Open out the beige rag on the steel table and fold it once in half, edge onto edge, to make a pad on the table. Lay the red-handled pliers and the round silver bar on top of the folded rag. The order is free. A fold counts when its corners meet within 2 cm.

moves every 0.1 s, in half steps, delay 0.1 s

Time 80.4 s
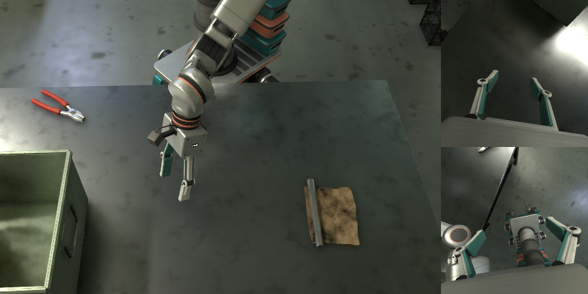C553 R445703538500600500432500573144e394647604 L480752408482594471449516584082e499733499

L371500576500540500500e466504538
L373500581501540498500e469502535
L377502587503542499500e468498537
L380504592507542498500e464490535
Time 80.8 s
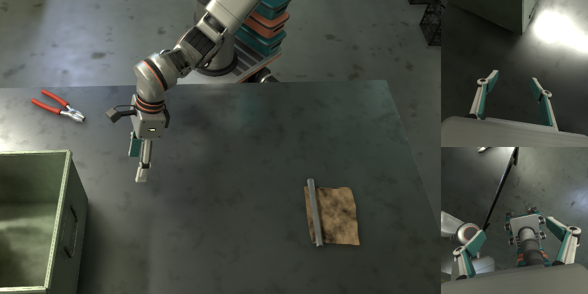C553 R445704538500600500432500573144e393647604 L456751421477594476472518594082e492734506

L384504596509542499500e475490525
L387504599510540497500e481492516
L392506604510540497500e479490520
L394506609512540498500e469484529
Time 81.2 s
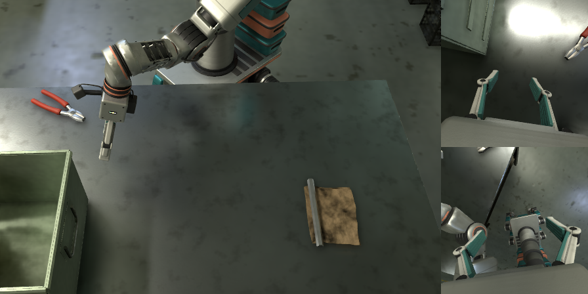C553 R445703538500600500432500573144e393646604 L435752438473595486498514599082e487732512

L396504609512540498500e464476531
L396504609510538497500e470476522
L396506609510538497500e470470521
L398506610510538497500e473464515
